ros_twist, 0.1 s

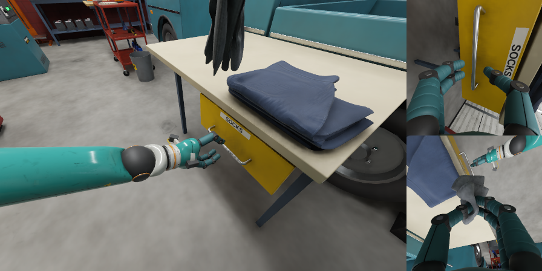R 486 -118 1100, 15 0 -99, -3 100 0, 0, tips 0 -8 145, 12 8 147, -12 7 147. L 458 -115 690, 34 -85 -41, 15 -38 91, 34, tips 0 26 145, 12 -25 146, -12 -25 146. Base. Head -11 46. Camera 187 -16 1039, 68 -14 -72, -20 -98 0

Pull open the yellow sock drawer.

right_twist: {linear: {x: 0.000, y: 0.000, z: 0.000}, angular: {x: 0.00, y: 0.00, z: 0.00}}
right_gripper: {position: 0.000}
right_thumb: {thumb_x: 0.000, thumb_y: 0.000, thumb_z: 0.000}
right_index: {index_x: 0.000, index_y: 0.000, index_z: 0.000}
right_middle: {middle_x: 0.000, middle_y: 0.000, middle_z: 0.000}
left_twist: {linear: {x: 0.027, y: -0.046, z: -0.025}, angular: {x: 0.00, y: 0.00, z: 0.00}}
left_gripper: {position: 0.036}
left_thumb: {thumb_x: 0.000, thumb_y: 0.028, thumb_z: 0.011}
left_index: {index_x: 0.000, index_y: -0.019, index_z: 0.011}
left_middle: {middle_x: 0.000, middle_y: -0.029, middle_z: 0.011}
cmd_vel: {linear: {x: 0.000, y: 0.000}, angular: {z: 0.00}}
head: {pan: 0.00, tilt: 0.00}
